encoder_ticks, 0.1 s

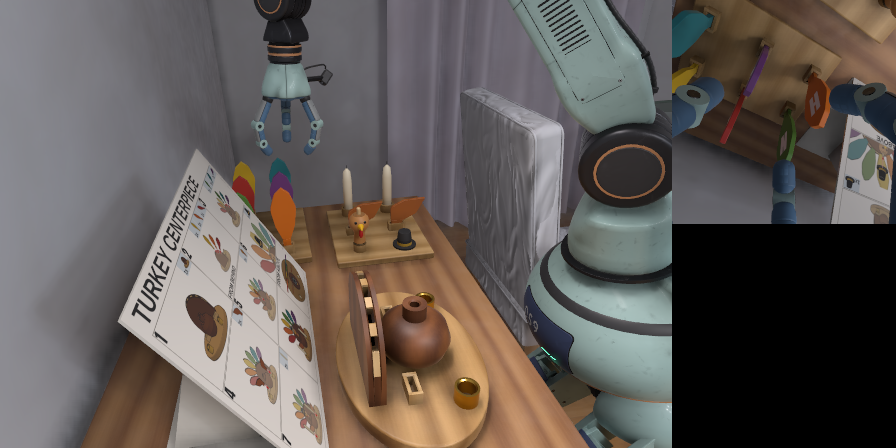R joints 34 18 85 9 65 -128, 443 -275 219, 8 0 -100, -2 100 0, 75, tips 0 -52 147, 37 21 147, -37 21 147. Torso joints 202. Base. Camera 427 559 481, -7 -88 -47, -99 11 -6
2430,2251,3019,2148,2784,596,75,0,-52,147,37,21,147,-37,21,147,202,0,0,2048

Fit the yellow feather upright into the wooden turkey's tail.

2445,2313,2940,2160,2784,579,55,0,-42,147,26,15,147,-26,15,147,202,0,0,2048
